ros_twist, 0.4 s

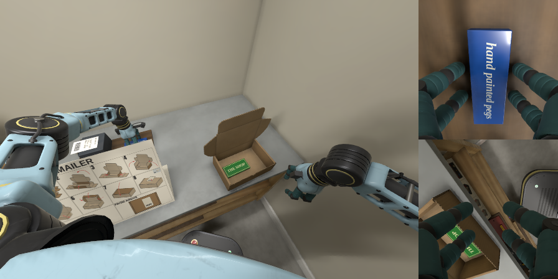R 359 -238 952, 17 0 -98, -98 0 -17, 31, tips 18 -24 131, 19 24 131, -19 24 131, -19 -24 131. L 506 510 809, 0 0 -100, -86 -51 0, 50, tips 18 33 130, 19 -33 131, -19 -32 131, -19 32 131. Base. Camera 127 16 1434, 61 12 -79, 20 -98 0

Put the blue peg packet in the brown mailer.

right_twist: {linear: {x: 0.000, y: -0.001, z: 0.000}, angular: {x: 0.00, y: 0.00, z: 0.00}}
right_gripper: {position: 0.031}
right_thumb: {thumb_x: 0.000, thumb_y: 0.000, thumb_z: 0.000}
right_index: {index_x: 0.000, index_y: 0.000, index_z: 0.000}
right_middle: {middle_x: 0.000, middle_y: 0.000, middle_z: 0.000}
right_ring: {ring_x: 0.000, ring_y: 0.000, ring_z: 0.000}
left_twist: {linear: {x: -0.001, y: 0.000, z: -0.002}, angular: {x: 0.00, y: 0.00, z: 0.00}}
left_gripper: {position: 0.053}
left_thumb: {thumb_x: 0.000, thumb_y: -0.006, thumb_z: -0.001}
left_index: {index_x: 0.000, index_y: 0.008, index_z: 0.000}
left_middle: {middle_x: 0.000, middle_y: 0.007, middle_z: -0.001}
left_ring: {ring_x: 0.000, ring_y: -0.007, ring_z: -0.001}
cmd_vel: {linear: {x: 0.000, y: 0.000}, angular: {z: 0.000}}
